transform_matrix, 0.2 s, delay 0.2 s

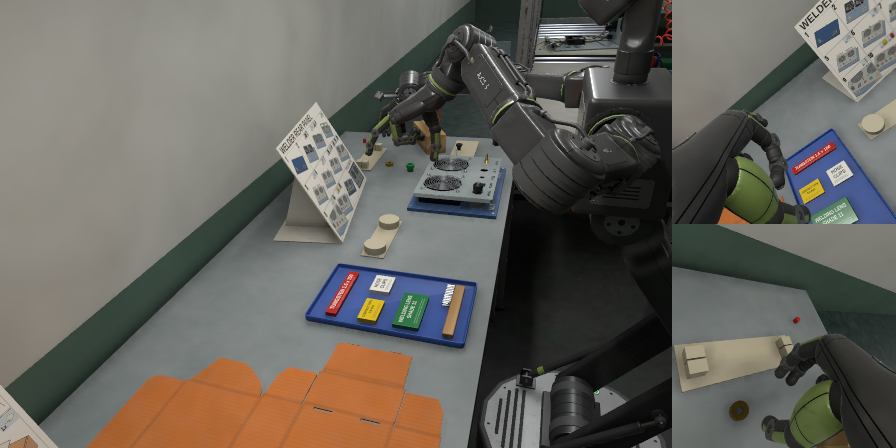R 657 -459 108, 1 -2 -100, 70 -71 2, 42, tips 15 18 124, 24 75 125, 6 76 125, -10 40 66, -21 40 59. L 402 266 330, -1 -1 -100, -100 1 1, 61, tips 14 -6 125, 19 -31 88, 4 -132 119, -9 -33 68, -19 -34 62. Base. Camera 174 1195 690, 35 -81 -47, -93 -36 -7
right matrix: 0.711 0.703 0.014 0.657 0.703 -0.711 -0.020 -0.459 -0.004 0.024 -1.000 0.108; gripper: 0.042; thumb: 0.015 0.018 0.124; index: 0.024 0.075 0.125; middle: 0.006 0.076 0.125; ring: -0.010 0.040 0.066; little: -0.021 0.040 0.059
left matrix: -0.009 -1.000 -0.011 0.402 -1.000 0.009 -0.006 0.266 0.006 0.011 -1.000 0.330; gripper: 0.061; thumb: 0.014 -0.006 0.125; index: 0.019 -0.031 0.088; middle: 0.004 -0.132 0.119; ring: -0.009 -0.033 0.068; little: -0.019 -0.034 0.062
base: 0.000 0.000 0.000

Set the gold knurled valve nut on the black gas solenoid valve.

right matrix: 0.711 0.703 0.012 0.659 0.703 -0.711 -0.020 -0.455 -0.005 0.023 -1.000 0.071
left matrix: -0.009 -1.000 -0.012 0.404 -1.000 0.009 -0.007 0.265 0.007 0.012 -1.000 0.329; thumb: 0.014 -0.005 0.125; ring: -0.010 -0.033 0.067; little: -0.018 -0.034 0.062
